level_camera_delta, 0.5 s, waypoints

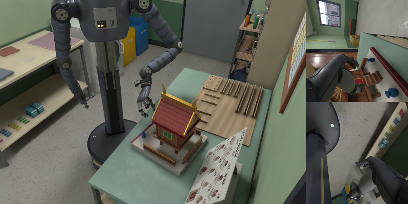R -507 1196 1539, 46 39 80, -70 71 6, 96, tips 15 -12 123, 21 106 124, 4 106 125, -13 107 122, -28 104 102. L -8 848 983, 51 72 -46, 63 5 78, 56, tips 15 -11 124, 24 -82 126, 6 -82 125, -10 -40 66, -22 -39 59. Base. Camera 1821, 1 62 78, 100 -1 0

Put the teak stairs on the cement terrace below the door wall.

done
